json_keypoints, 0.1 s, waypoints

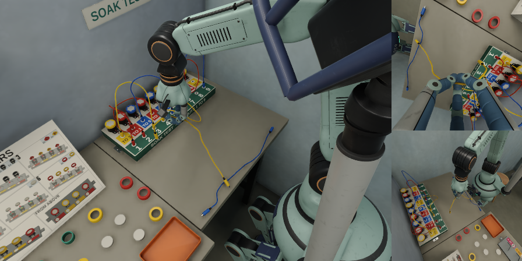R 388 132 223, 1 0 -100, 100 -8 1, 0, tips 0 -4 149, 5 4 149, -5 5 149. Base. Camera -1 489 781, 43 -49 -76, -77 -64 -3
{"arm": {"points": [387.0, 131.2, 343.2, 378.2, 132.4, 223.1, 398.1, 130.9, 223.3], "thumb": [0.0, -4.3, 148.5], "index": [5.4, 4.5, 148.6], "middle": [-5.1, 4.7, 149.3]}, "base": [0.0, 0.0, 0.000]}

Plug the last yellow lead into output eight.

{"arm": {"points": [390.6, 114.7, 363.6, 372.8, 113.2, 243.5, 409.8, 116.1, 243.7], "thumb": [0.0, 13.7, 138.0], "index": [-15.0, -8.0, 134.2], "middle": [16.4, -9.7, 133.0]}, "base": [0.1, -0.1, 0.000]}
